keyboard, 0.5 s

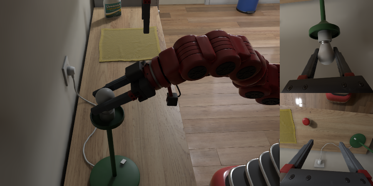R 18 415 778, 0 100 0, 5 0 -100, 80. L -96 434 436, -87 49 -5, 5 0 -100, 43. Camera 785, 0 68 73, 100 0 0

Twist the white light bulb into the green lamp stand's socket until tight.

R> s1 L> d4 w10 e33 x9
